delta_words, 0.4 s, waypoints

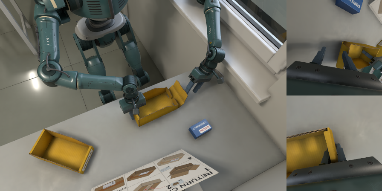R -53 883 396, 6 97 -23, -89 -5 -45, 17. L 224 837 508, -37 87 -33, -79 -48 -38, 54. Base. Camera 907, -1 87 50, 100 1 0

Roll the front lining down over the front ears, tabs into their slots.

R left 2 down 14 near 5 tipnear 1 L left 48 down 3 near 28 tipnear 2 cw 1 tipleft 6 close 1 B500500500
